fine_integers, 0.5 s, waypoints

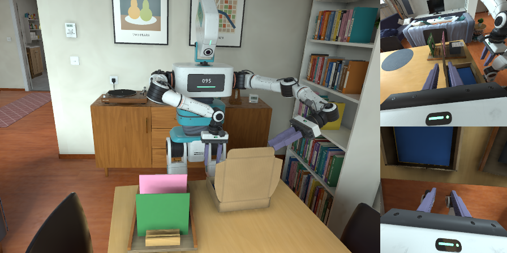R 353 -2 90, -1 -3 -100, -6 -100 3, 50. L 628 168 304, 1 -87 -50, -100 -1 -1, 30. Base. Camera 1519 -357 730, -92 19 -35, 19 98 3
35336,-188,9014,31101,-877,-180,5005,62759,16827,30387,15896,-15827,9288,3031,0,0,0

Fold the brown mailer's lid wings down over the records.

39621,-1826,12392,31332,-4903,-926,4515,62721,13057,28239,15932,-15807,9331,1,4,-2,0
